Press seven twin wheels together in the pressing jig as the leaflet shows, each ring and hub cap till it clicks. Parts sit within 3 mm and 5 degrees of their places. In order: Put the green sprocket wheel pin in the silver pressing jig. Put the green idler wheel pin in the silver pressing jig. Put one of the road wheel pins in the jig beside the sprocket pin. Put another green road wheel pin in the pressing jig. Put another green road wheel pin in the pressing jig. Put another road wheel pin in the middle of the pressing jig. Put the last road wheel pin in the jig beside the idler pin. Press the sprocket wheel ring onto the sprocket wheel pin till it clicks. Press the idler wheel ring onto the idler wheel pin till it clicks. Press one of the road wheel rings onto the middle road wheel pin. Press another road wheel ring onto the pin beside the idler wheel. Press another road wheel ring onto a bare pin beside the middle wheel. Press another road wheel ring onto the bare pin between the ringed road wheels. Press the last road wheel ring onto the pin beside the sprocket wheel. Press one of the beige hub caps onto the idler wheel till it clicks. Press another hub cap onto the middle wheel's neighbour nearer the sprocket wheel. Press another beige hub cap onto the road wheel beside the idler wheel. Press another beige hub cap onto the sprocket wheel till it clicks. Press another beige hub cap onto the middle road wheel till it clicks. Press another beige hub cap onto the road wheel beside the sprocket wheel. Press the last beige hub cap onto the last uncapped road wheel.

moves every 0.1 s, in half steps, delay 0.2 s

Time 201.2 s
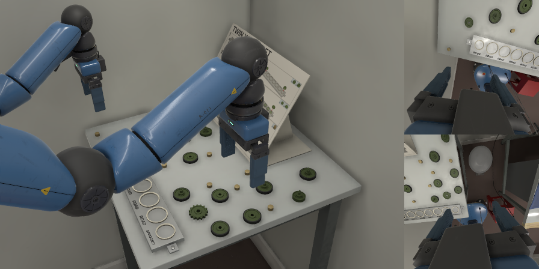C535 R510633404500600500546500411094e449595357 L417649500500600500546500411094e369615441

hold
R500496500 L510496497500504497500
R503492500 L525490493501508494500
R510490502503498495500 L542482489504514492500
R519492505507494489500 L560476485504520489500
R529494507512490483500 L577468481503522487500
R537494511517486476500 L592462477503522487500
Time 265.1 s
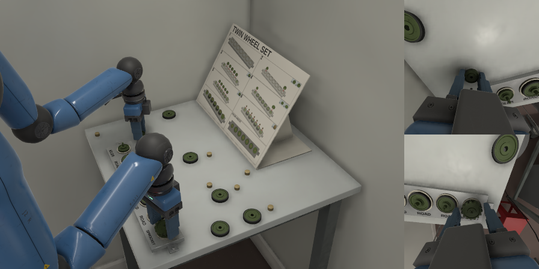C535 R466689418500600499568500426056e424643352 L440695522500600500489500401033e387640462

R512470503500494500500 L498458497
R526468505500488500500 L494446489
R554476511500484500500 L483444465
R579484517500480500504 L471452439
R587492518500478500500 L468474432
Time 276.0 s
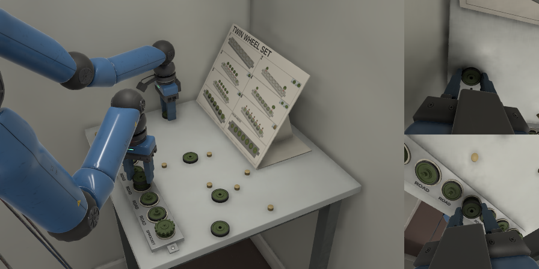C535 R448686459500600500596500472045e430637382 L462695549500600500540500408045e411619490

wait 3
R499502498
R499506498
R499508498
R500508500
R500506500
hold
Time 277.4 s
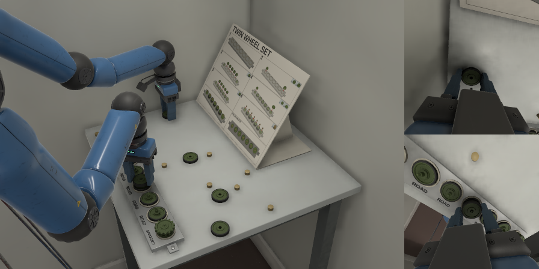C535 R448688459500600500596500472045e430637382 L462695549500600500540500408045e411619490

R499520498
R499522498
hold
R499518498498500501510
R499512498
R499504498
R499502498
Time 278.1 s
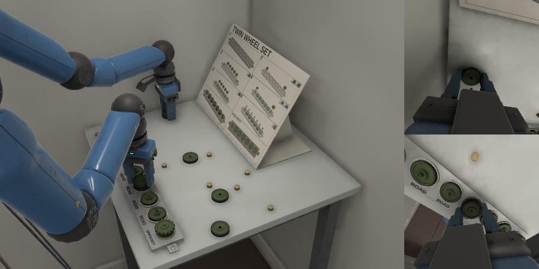C535 R448689459500600500596500472045e430637382 L462695549500600500540500408045e411619490

hold
hold
hold
hold
hold
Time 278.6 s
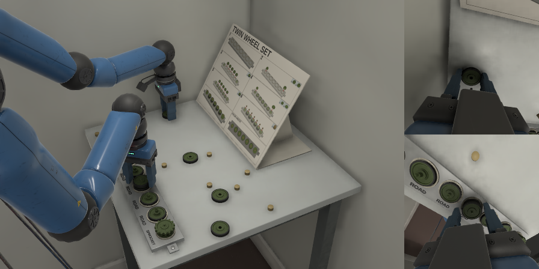C535 R448689459500600499596500472055e430637382 L462695550500600500540500408045e411620490

hold
hold
hold
R501500502
hold
hold
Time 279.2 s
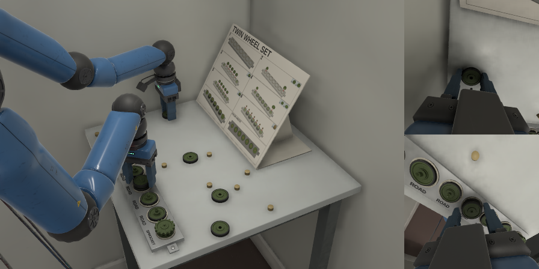C535 R448689459500600500596500472055e430637382 L462695549500600500540500408045e411619490

hold
R499492498 L500488500
R499484498 L499474498
R504476499 L498460494500506500500
R513470497 L495450484500514500500
R534472492 L484446459500522500500
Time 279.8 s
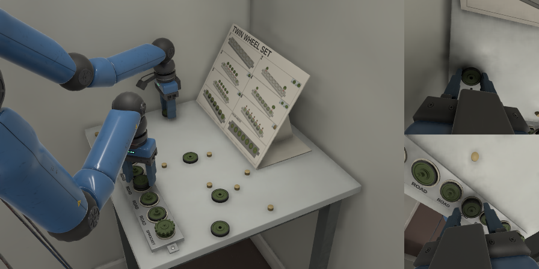C535 R448687459500600499596500472055e430637382 L462693549500600500540500408045e410620490

R554480489500500500505 L472454434498526501500
R563488487 L467472417498528501500
R566494487 L464488411498528501500
R566498487 L462498408498528501500
R564500488 L462500408498528501500
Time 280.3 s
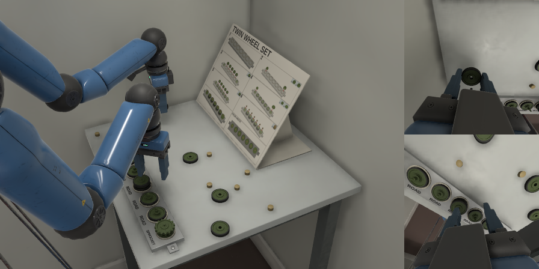C535 R459681457500600500596500472055e434636383 L457680536500600501521501402045e402630478

R564500488 L462502408498528501500
R566498487 L462502408498528501500
R565498486 L462502408500528500500
R565500486 L463502410499528498500
R565504486 L467504417497528500500
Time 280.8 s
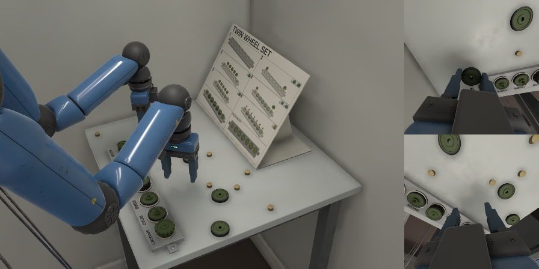C535 R477681454500600500596500472060e441634384 L446680511500600500494500400045e388640460

R564504488 L471506429498528501500
R557508492 L479510446498526501500
R547510492 L484512459500526500500
R535514493 L490514475500522500500
R524518495 L493514488500518500500
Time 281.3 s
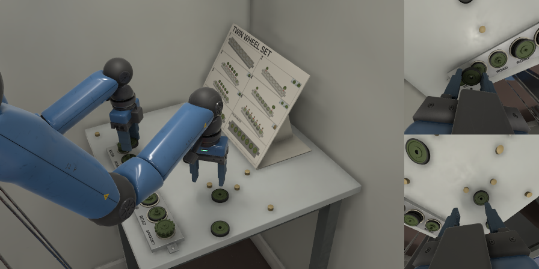C535 R495682450500600500596500472060e449631386 L438681490500600500468500405045e374643447

R513516497 L498510497
R504512499 L500506500
R500508500
hold
L499500498
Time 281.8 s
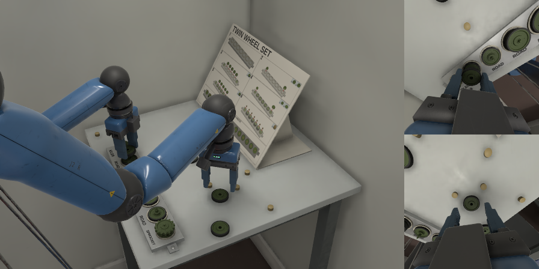C535 R501687449500600500596500472060e451630387 L437684487500600500456500410045e371643444

hold
L500500500
hold
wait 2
R500512500 L500504500
R500526500 L499508498
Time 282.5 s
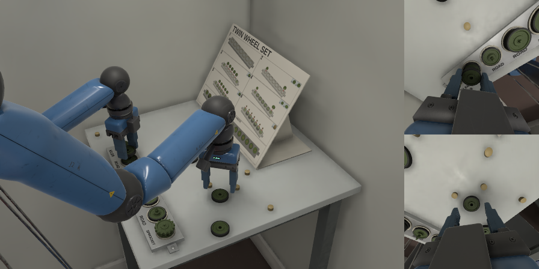C535 R501687449500600500596500472060e451630386 L436685487500600500456500410045e371643444

R500530500 L499510498
R498530501 L500510500
R498522501 L500510500
R500510500 L500508500
L500508500
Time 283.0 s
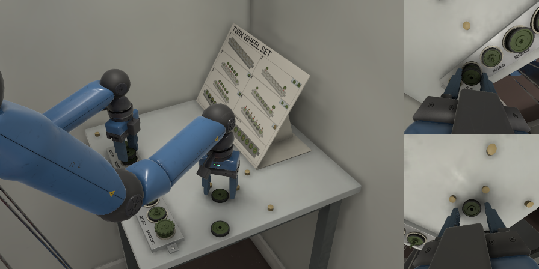C535 R501694449500600499596500472060e451630387 L436687487500600500456500410045e370643444

hold
hold
hold
hold
R500500500500500500460 L500506500
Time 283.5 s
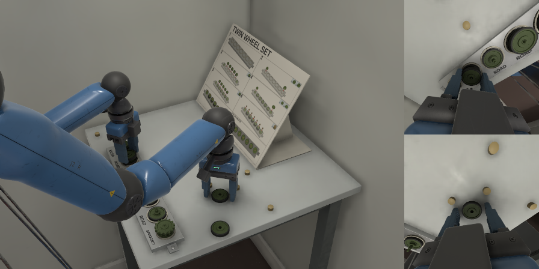C535 R501695449500600500596500472060e451630387 L436688487500600500456500410045e370643444

R500502500500500500460 L500512500
R500502500500500500460 L500514500
R500502500500500500460 L500516500
R501502502500500500490 L500520500
R502500503500500500490
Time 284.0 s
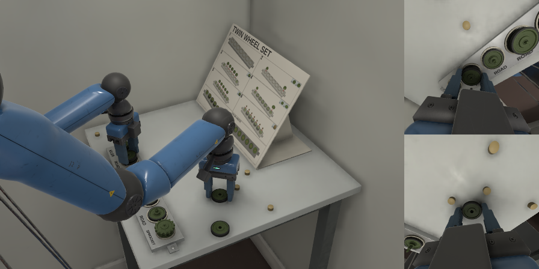C535 R501695449500600500596500472045e451630387 L437689487500600500456501410045e370643444

R502500503500500500490 L500520500
L500518500498500501510
R501502502 L500510500
L500504500
L500502500
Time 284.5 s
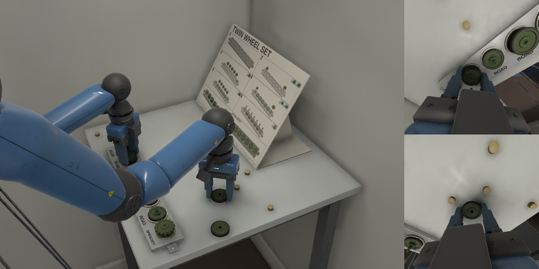C535 R501695449500600500596500472044e451630387 L437689487500600500456500410045e370643444

L500496500
L499496498
hold
hold
hold
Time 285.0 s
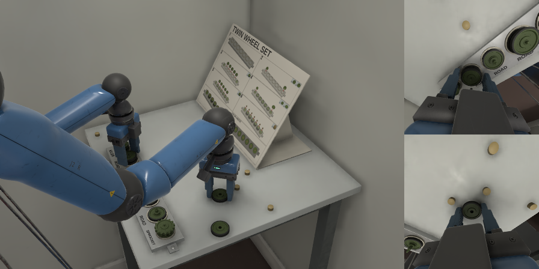C535 R501695449500600500596500472044e451630387 L436689487500600500456500410055e370643444

R500490500 L500494500
R498476501 L500486500
R493458500 L503476500
R483448498 L508472501
R456446496 L524472502
R430452494 L542476503500500500505
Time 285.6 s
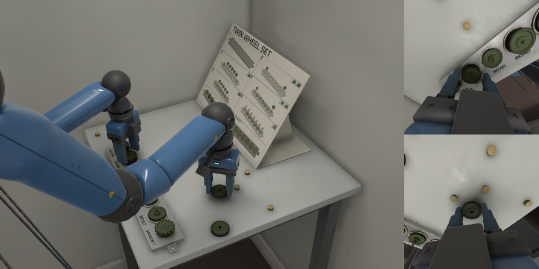C535 R500690449500600500596500472044e451630386 L437687487500600500456500410055e371643444

R411472493 L552484505
R404488493 L555492503
R401498493 L556496504
R403502492 L556498504
R413504492 L556498504
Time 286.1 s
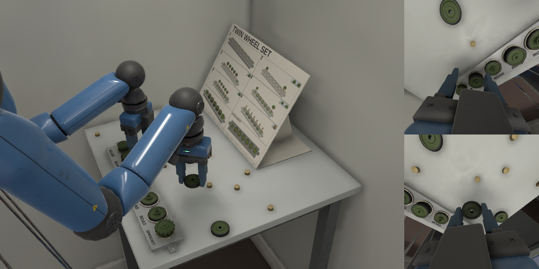C535 R481680448501600500596499472044e440636380 L448681487500600500456500410060e380642450

R424506493 L558498503
R440508494 L558500503
R455512497 L556502504
R473514498 L556504504
R486514498 L556506504
